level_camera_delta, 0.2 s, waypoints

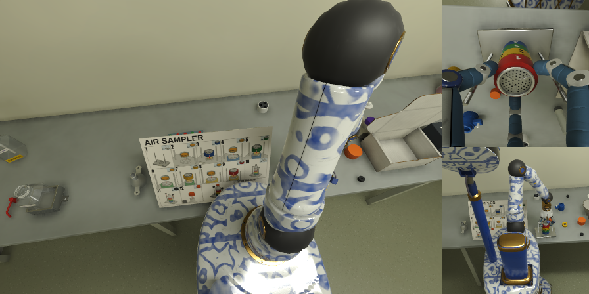R 309 664 291, 0 100 -1, -94 0 34, 53, tips 0 -34 146, 30 17 146, -30 17 146. Base. Head -6 60. Camera 781, 0 87 50, 100 0 0

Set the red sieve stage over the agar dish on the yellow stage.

R500504500500500500485t500508497i489495497m510494497 B500500500
